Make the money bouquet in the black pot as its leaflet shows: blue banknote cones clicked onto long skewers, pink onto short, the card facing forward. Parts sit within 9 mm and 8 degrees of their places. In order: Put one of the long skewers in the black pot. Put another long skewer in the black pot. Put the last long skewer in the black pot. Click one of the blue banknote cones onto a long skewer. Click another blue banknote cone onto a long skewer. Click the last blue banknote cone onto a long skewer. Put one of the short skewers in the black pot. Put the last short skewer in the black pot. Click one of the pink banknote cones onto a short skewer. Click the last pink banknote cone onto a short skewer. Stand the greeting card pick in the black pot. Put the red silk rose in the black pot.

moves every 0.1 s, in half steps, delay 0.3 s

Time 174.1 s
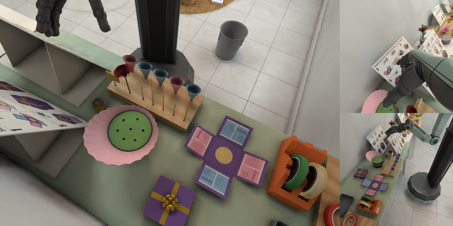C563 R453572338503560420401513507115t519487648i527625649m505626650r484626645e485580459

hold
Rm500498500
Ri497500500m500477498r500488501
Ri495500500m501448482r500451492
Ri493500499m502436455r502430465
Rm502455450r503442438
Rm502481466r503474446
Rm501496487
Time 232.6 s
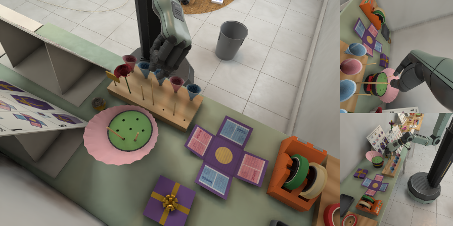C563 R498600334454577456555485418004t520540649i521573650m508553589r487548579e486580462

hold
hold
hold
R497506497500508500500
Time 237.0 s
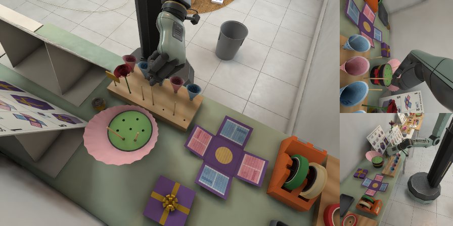C563 R494610333443576469532486406000t519543649i522562650m508553581r487549573e488580460

R487434495499502497500t500506500i500498500
R475426487499504493500
R459424479499506491500t500504499i500499500m500500502r500499502
R448428468500506489500t501506498i501495498m500500501
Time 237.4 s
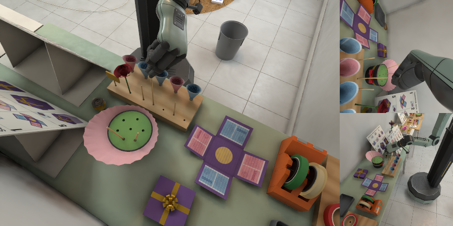C563 R493600333443576469532485406000t519547649i523559649m508553581r487550571e488579458

R440442458500508489500i501494498r500500501
R432460446500508489500m500500499r500500499
R426480437501508487500t502504499i501495499r500500499
R421494429499508487500m499500500
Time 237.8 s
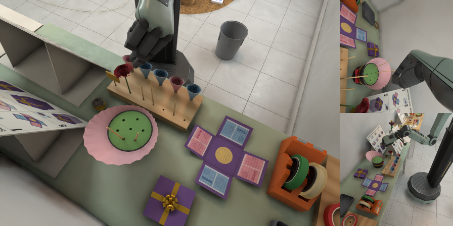C563 R484584327448580471527483405000t518548649i522563650m508553582r487549573e489578450

R423508429497508486500t501503499i501495499m500500501r500500501
R432520435497508486500
R448528448496508488500
R467532465498508488500t501503499i500499500m500500501r500500501
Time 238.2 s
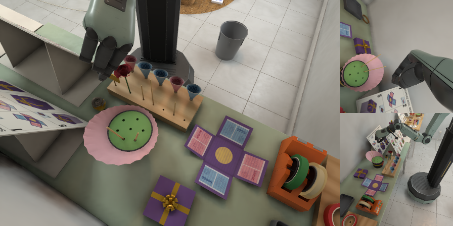C563 R468581312454585474519481404000t519548649i523563651m508553581r487549572e485574435

R484526481499504493500m500500502r500500502
R496512494497502497500m500500502
Rt501504499i501496499m500500501
Rm500500499r500500499
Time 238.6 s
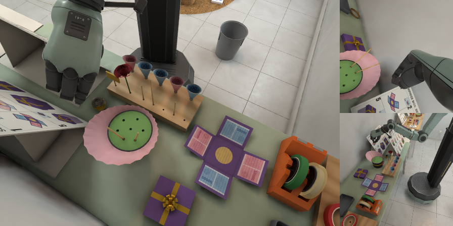C563 R458587302461589477511479403000t519547649i523563651m508553583r487550573e481570426

hold
Ri500497499
R502502501t501503499
R515504511501496503500t501500499i500501500m500500501r500500501
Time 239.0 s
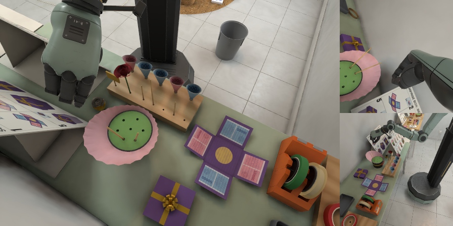C563 R457588302462589476510478403000t519548649i523563651m508553583r487550574e480570426

R531508526500490506500t501495499i499509501m500500504r500499504
R545514538499486508500t500492500i498514501m500500506r500499506
R556516547498484510500t500493500i497516502m500500505
R564518555500482511500i499508499
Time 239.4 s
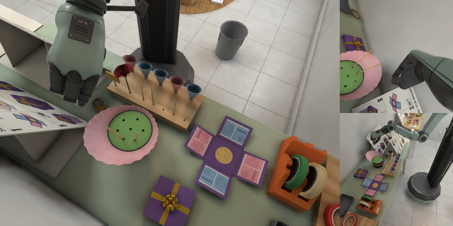C563 R460588304461589475513478403000t519546648i523561650m508553583r487549574e481571427

R571522559499480513500i500501499
R572524562499480513500
R570522561499480513500t501500500
R570522561499480513500
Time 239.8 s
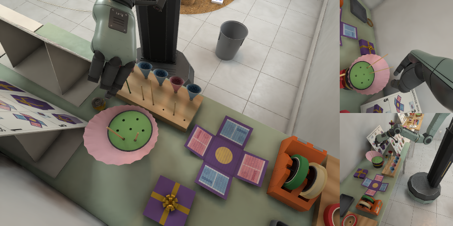C563 R472592314458585469527479406006t519539648i521575651m508553589r487548580e484576439

R568524561499480513500t501501500i500499499
R560522553500480511500
R553518546501482509500
R541514536501486509500
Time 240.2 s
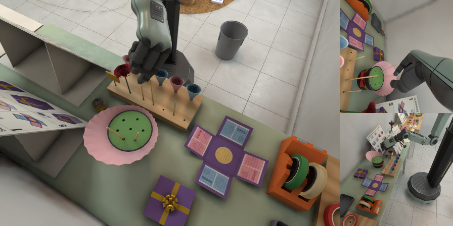C563 R488597328454580461543481412006t519538648i521574651m508553589r487549580e486579456

R528512527501490507500
R514506512501494503500
hold
hold
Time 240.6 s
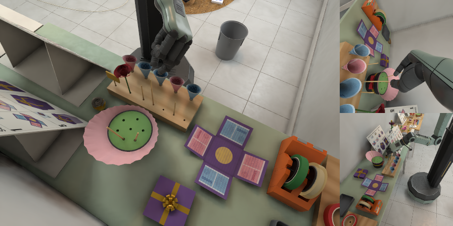C563 R499600337453576455555485418004t520539648i521573650m508553589r487549580e486580467

hold
hold
hold
hold
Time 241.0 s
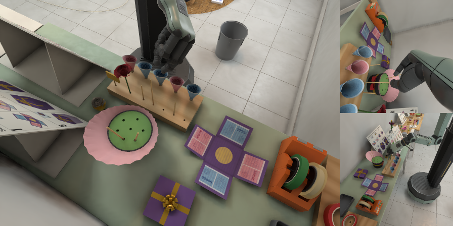C563 R500601338454576454557485419004t520539648i521573650m508553589r487549580e485580468

R496508494500508500500
R494516489500518500500
R493520484500524500500
R492522484500526500500
R489522485498522499500
R486522486498518499500
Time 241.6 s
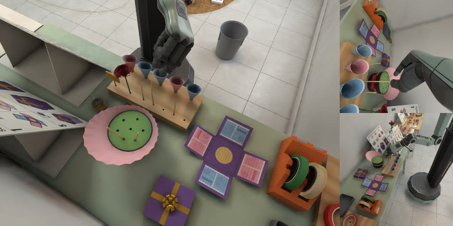C563 R499602337451576457551485415004t520539648i521573650m508553589r487549580e486580466

R483524489500514500500
R485522489500510500500
R492512494
R498504499
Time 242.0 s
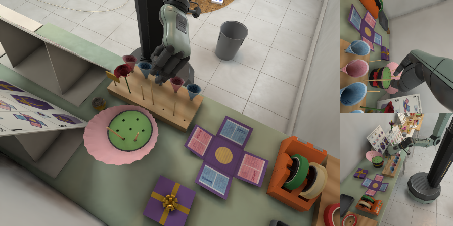C563 R496607334445576466536485408004t520539648i521573650m508553589r487549580e487580461

R499500502
hold
hold
R499500497
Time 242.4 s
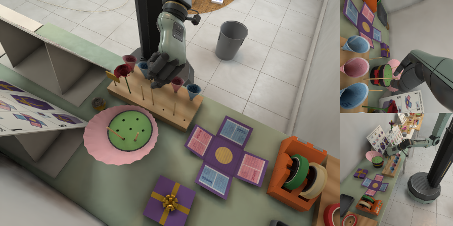C563 R494610333443576469531485406004t520539648i521573650m508553589r487549580e488580460

hold
hold
hold
Rt500502501i500498501
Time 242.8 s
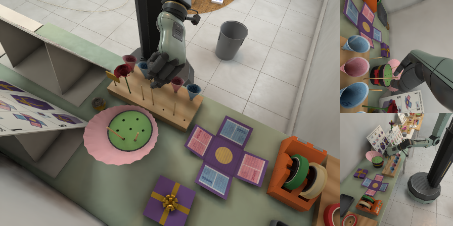C563 R494610333443576468532485406004t520539648i521573650m508553589r487549580e488580460

Rt500503501i500497501
Rt499504500i500495500
Rt500506500i501493500
Rt500505500i501494500
Rt500505500i501494500
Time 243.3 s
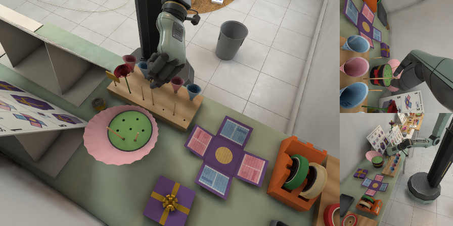C563 R494610332443576468532485406001t520541649i521571651m508553589r487549580e488580460

hold
Rt500504498i501494498m500500499r500500499
Rm500500496r500500497
Rt501505498i500498499r500500496
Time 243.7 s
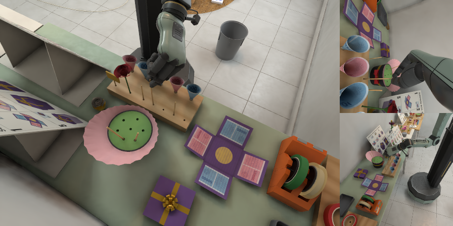C563 R494610332443576468532485406000t519546649i522565651m508553589r487549580e488580460

Rt500506499i500499500m500500496
Rt501505499i500501500m500500498
Rt501500500i499507501m500500501r500500501
Rt500494500i498513502m500500505r500500503
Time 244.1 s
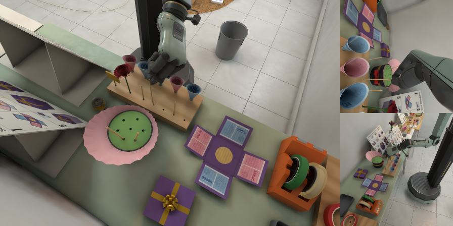C563 R494610333443576468532485406000t519547648i523557649m508553586r487549576e488580460

Rt499492500i498513501r500500504
Rt499492500i498510500
Rt500496500i500504499
Ri500501500
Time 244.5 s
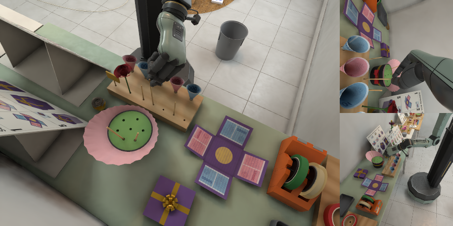C563 R494610333443576468532485406000t520545648i522567650m508552588r487548578e488580460

hold
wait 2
R497500497
R496500494
hold
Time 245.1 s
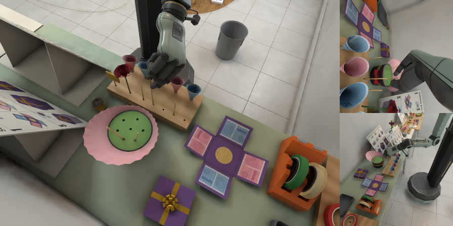C563 R494610332443576468532485406004t520539648i521573650m508553589r487549580e488580460

hold
hold
Rt500503500i500497500
Rt500505500i500495500
hold
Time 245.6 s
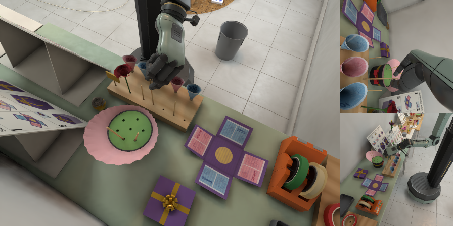C563 R493610332443576468532485406004t520539648i521573650m508553589r487549580e488580459

Rt500504500i501495500
Rt500504500i501495500
Rt500504500i501495500
Rt499500500i500498500
R498500499t500503499i500495498m500500499r500500498
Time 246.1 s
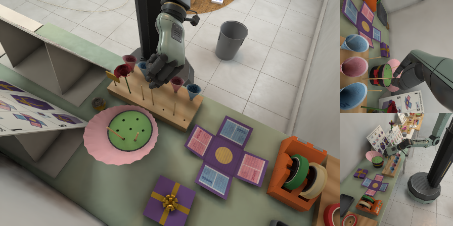C563 R493610332443576468532485406000t520544648i522568650m508553589r487549580e488580459

Rt501504498m500500496r500500496
Rt501507498i501494498
Ri501495499m500500496r500500496
Rm500500496r500500497
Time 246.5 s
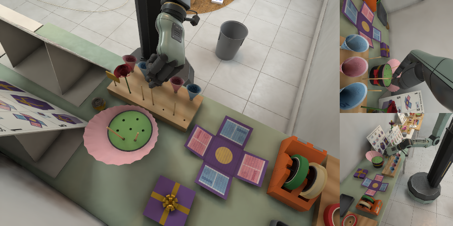C563 R493610332443576468532485406000t519545649i522565651m508553589r487549579e488580459

Rt501505499m500500496r500501497
R503500503i501494498r500501498
R506500507
R506500507
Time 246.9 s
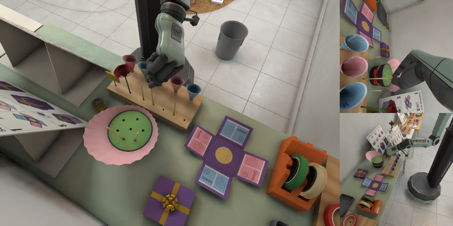C563 R493610332443576468532485406000t519546648i522565651m508553584r487549574e488580459

hold
R499496502
R499488502
R500480500
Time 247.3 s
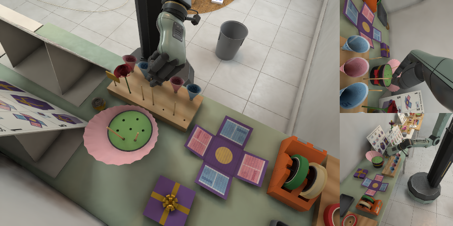C563 R494610333443576468532485406000t519545649i522564650m508553581r487550572e488580460

R500472500
R500466500
R498464499
R498474499
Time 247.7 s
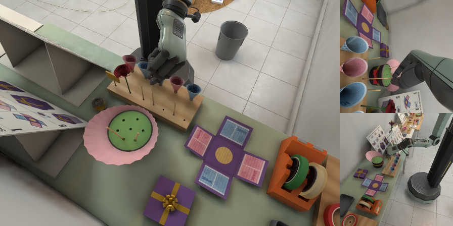C563 R494608333443576468532485406000t519545649i522564650m508553581r487550572e488580460

R500488500
hold
hold
hold
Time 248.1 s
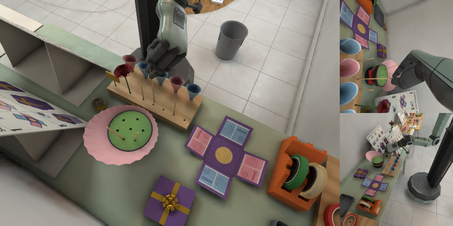C563 R494601333443576468532485406000t519545649i522564650m508553581r487550572e488580459

R494480498501502498500
R486458497500504494500
R474442489499506491500
R463436480500506489500
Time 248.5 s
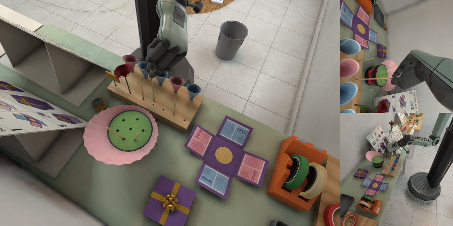C563 R494600333443576469531485406000t519545649i522564650m508553581r487550572e488580458

R451438467501508487500
R442448457499508487500
R433460447499508487500
R427474440499508487500
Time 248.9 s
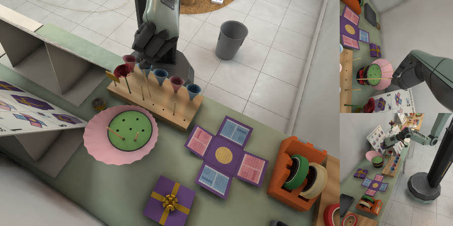C563 R487587330448580471526482405000t519545649i522564650m508553581r487550572e489579453

R425492435499508487500
R428510433498508488500
R436524439499508491500
R448530448499506491500
